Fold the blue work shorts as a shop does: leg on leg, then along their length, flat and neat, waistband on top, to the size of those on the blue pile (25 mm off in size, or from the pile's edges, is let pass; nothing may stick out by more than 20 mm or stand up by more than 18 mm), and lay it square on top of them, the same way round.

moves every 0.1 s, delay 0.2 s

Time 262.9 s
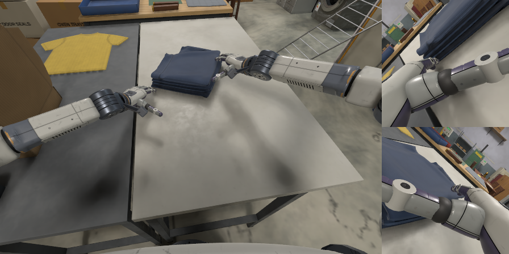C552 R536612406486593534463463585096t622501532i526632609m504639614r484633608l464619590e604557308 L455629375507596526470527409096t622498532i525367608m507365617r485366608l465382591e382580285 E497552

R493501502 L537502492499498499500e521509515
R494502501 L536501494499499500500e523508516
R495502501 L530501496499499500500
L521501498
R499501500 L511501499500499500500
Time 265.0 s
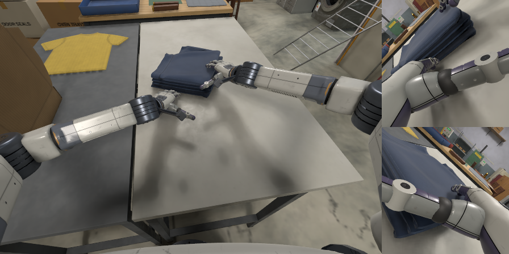C552 R527620405486593535464462585096t622501532i526632609m504639614r484633608l464619590e599564310 L480630370506597524475525406096t622498532i525367608m507365617r485366608l465382591e397587295 E497552

R500508500
R500507500
hold
hold
hold
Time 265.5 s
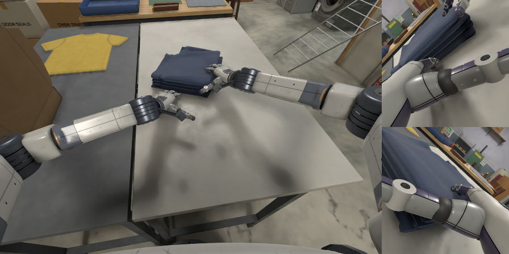C552 R527624405486593535464462585096t622501532i526632609m504640613r484634608l464619590e599567310 L480630370506597524475525406096t622498532i525367608m507365617r485366608l465382591e397587295 E497552

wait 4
R500498500
R500495500
R500491499
R500488499
R499487497
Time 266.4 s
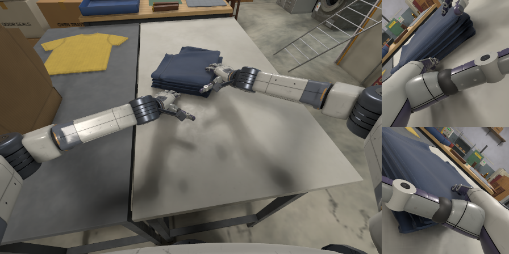C552 R527623405486593535464462585096t622501532i526632609m504640613r484634608l464619590e599567310 L480630370506597524475525406096t622498532i525367608m507365617r485366608l465382591e397587295 E497552

R498488494
R497490492
R496493490
R496496488
R496498487e505499497
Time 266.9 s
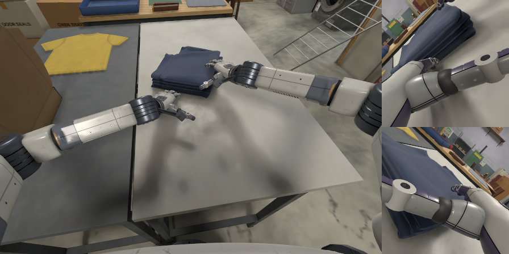C552 R526617402486593535464462585096t622501532i526632609m504640614r484633608l464619590e601564309 L480630370506597524475525406096t622498532i525367608m507365617r485366608l465382591e397587295 E497552

R495500487e505498497
R495501487
R495504487
R496505489
R497508491
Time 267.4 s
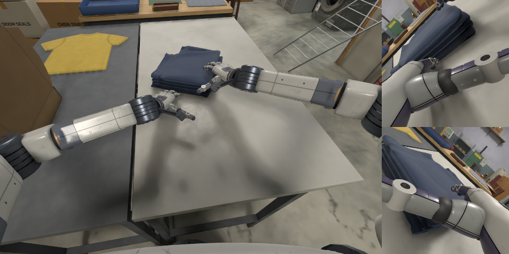C552 R524616395486593535464462585096t622501532i526632609m504640614r484634608l464619590e604563308 L480630370506597524475525406096t622498532i525367608m507365617r485366608l465382591e397587295 E497552

R498511493
R498513496
R499513498
R499511499
R500508500
